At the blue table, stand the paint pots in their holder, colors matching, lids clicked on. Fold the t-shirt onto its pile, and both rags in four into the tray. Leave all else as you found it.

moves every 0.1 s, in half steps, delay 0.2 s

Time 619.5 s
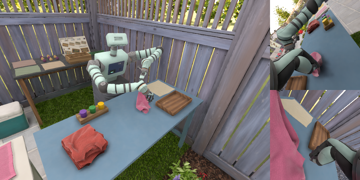C532 R539675485502600500591498542000t511533603i519543606m503543605e445636472 L522659532500600500529500596000t509455600i515460603m502454606e570598613

R499526508498496502500t501496500i498506498
R497528509498496502500i498503499
R497528507499496504500t501500500i499502499
R499526504t501501500
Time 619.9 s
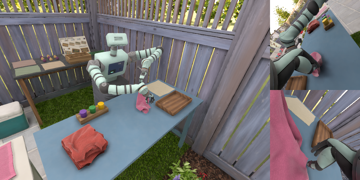C532 R540681486499600500589501545027t511518604i520558606m503558606e447639473 L522659532500600500529500596000t509455600i515460603m502454606e570598613

R498526502
R496526503i499499500
R496524503
R498518500
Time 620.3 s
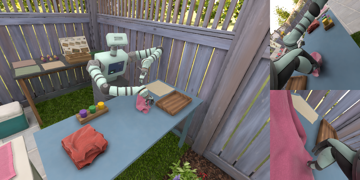C532 R540687487497600499588503547028t512519604i519560605m503559606e448642475 L522659532500600500529500596000t509455600i515460603m502454606e570598613

R498510500
R498504500
Rt501501501m501500500
R496502501
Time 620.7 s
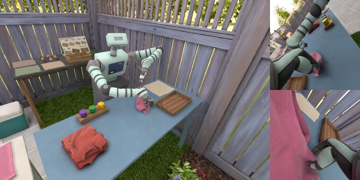C532 R540692487497600499588503547027t512519604i518559605m503559605e448644476 L522659532500600500529500596000t509455600i515460603m502454606e570598613

hold
Rt501501500
Rt501501500
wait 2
Rt501506500i500496500m500495500
R496502499i500495500
R494502499i500495500m500495500
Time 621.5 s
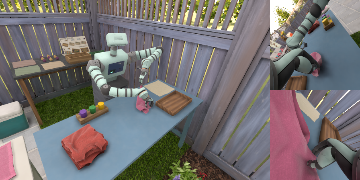C532 R540692487497600499588503547026t512520605i518559605m504559605e449644476 L522659533500600500529500596000t509455600i515460603m502454606e570598613

Rt500506500i500495500m500495500
R496502499t500506500i500495500m499495500
R496504499t501502500i500495500m499495500
R496504499i500494500m500494500
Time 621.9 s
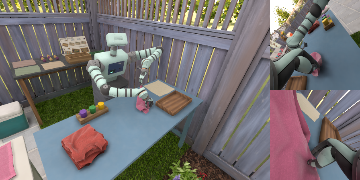C532 R539692487497600499588503547018t512523605i518554605m504553605e448644476 L522659532500600500529500596000t509455600i515460603m502454606e570598613

R494504499i500494500m500494500
Ri500494500m500494500
Ri500494499m500494499
Rt500499500i500493499m500494500
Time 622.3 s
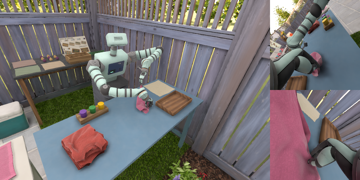C532 R539692486497600499588503547009t513525605i518547606m503546606e448644475 L522659533500600500529500596000t509455600i515460603m502454606e570598613

Rm500494500
Ri500495499
Rt501508498i499497499m501498498
Rt502518495i499492497m501495497
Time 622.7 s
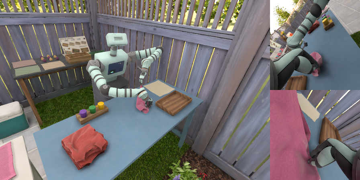C532 R539692487497600499588503547004t512525605i518541605m503541606e447644475 L522659533500600500529500596000t509455600i515460603m502454606e570598613

R496502501t503527490i498487493m501492494
Rt503527490i498487493
Rm501490495
Ri498486493
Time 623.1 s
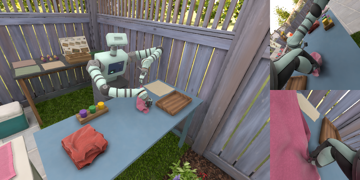C532 R539692486497600499588503547000t513528604i518538604m504540606e447644475 L522659533500600500529500596000t509455600i515460603m502454606e570598613

Rt502524490
R498498500
R498494500t502524489i498484492
R500484500t502524489
